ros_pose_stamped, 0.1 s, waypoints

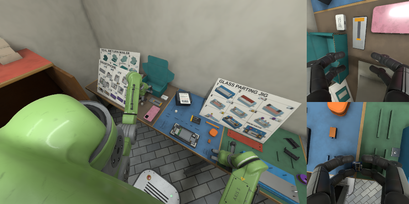R 430 -209 12, 32 5 -95, 16 -99 0, 14, tips 18 -15 131, 18 15 131, -18 15 131, -18 -15 131. L 555 402 99, 44 0 -90, -90 0 -44, 59, tips 18 37 138, 18 -37 138, -18 -38 138, -18 38 138. Base. Camera 98 43 691, 54 35 -76, 54 -84 0
right_pose: {position: {x: 0.4300, y: -0.2093, z: 0.0117}, orientation: {x: -0.983, y: -0.080, z: -0.163, w: 0.011}}
right_gripper: {position: 0.0140}
right_thumb: {thumb_x: 0.0184, thumb_y: -0.0150, thumb_z: 0.1309}
right_index: {index_x: 0.0184, index_y: 0.0151, index_z: 0.1310}
right_middle: {middle_x: -0.0184, middle_y: 0.0146, middle_z: 0.1310}
right_ring: {ring_x: -0.0184, ring_y: -0.0149, ring_z: 0.1308}
left_pose: {position: {x: 0.5547, y: 0.4022, z: 0.0987}, orientation: {x: -0.690, y: 0.688, z: -0.158, w: 0.158}}
left_gripper: {position: 0.0587}
left_thumb: {thumb_x: 0.0184, thumb_y: 0.0372, thumb_z: 0.1378}
left_index: {index_x: 0.0184, index_y: -0.0375, index_z: 0.1383}
left_middle: {middle_x: -0.0184, middle_y: -0.0381, middle_z: 0.1378}
left_ring: {ring_x: -0.0184, ring_y: 0.0375, ring_z: 0.1382}
base: {forward: 0.0000, left: 0.0000, turn_left: 0.000}

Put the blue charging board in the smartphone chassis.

right_pose: {position: {x: 0.4311, y: -0.2087, z: 0.0060}, orientation: {x: -0.983, y: -0.082, z: -0.165, w: 0.015}}
right_gripper: {position: 0.0126}
right_thumb: {thumb_x: 0.0184, thumb_y: -0.0120, thumb_z: 0.1309}
right_index: {index_x: 0.0184, index_y: 0.0126, index_z: 0.1310}
right_middle: {middle_x: -0.0184, middle_y: 0.0120, middle_z: 0.1308}
right_ring: {ring_x: -0.0184, ring_y: -0.0124, ring_z: 0.1307}
left_pose: {position: {x: 0.5544, y: 0.4026, z: 0.0981}, orientation: {x: -0.690, y: 0.688, z: -0.158, w: 0.158}}
left_gripper: {position: 0.0588}
left_thumb: {thumb_x: 0.0184, thumb_y: 0.0376, thumb_z: 0.1374}
left_index: {index_x: 0.0184, index_y: -0.0375, index_z: 0.1377}
left_middle: {middle_x: -0.0184, middle_y: -0.0380, middle_z: 0.1379}
left_ring: {ring_x: -0.0184, ring_y: 0.0374, ring_z: 0.1383}
base: {forward: -0.0001, left: 0.0004, turn_left: 0.000}
